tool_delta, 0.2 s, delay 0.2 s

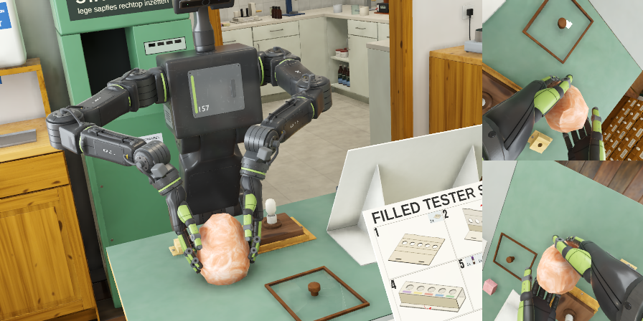R -112 568 1187, 89 46 -1, -43 83 -34, 36, tips 69 88 86, 32 131 108, 7 146 110, -21 132 109, -46 109 96. L -98 567 1187, -83 47 -29, -53 -83 19, 35, tips 68 -88 86, 32 -131 109, 5 -145 111, -22 -133 109, -45 -109 96. Base. Camera 676, -3 32 95, 99 10 0

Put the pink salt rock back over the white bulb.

R499478537502500500494i500500499m499501500r500499501l502494504 L498523537497500500501t500500500i500502502m500499498r499490490l502507505 B500500500
